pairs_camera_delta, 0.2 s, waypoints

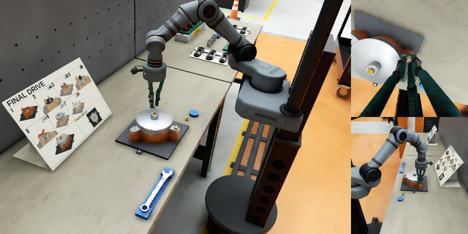R -103 -63 1306, -8 81 58, -63 -49 60, 17. Base. Camera 818, 8 -81 -58

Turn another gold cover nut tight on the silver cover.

position x=-1 y=+1 z=+0 rotation rx=+2.3 ry=-23.9 rz=-17.2 grip=-3 | base forward=+0 left=+0 turn_left=+0.0
